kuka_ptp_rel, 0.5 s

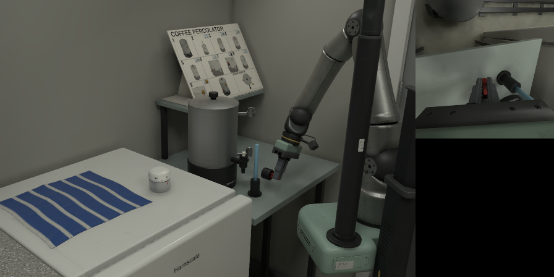R joints -17 15 8 137 38 32 -48, 319 213 54, -13 34 -93, -61 71 34, 9. Torso joints 395. Base. Camera -1017 660 686, 93 -14 -34, -15 -99 1

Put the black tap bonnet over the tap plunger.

PTP_REL {A1 -4.43, A2 -0.20, A3 -2.12, A4 -5.37, A5 -13.21, A6 9.63, A7 6.49}
GRIP(0.0)
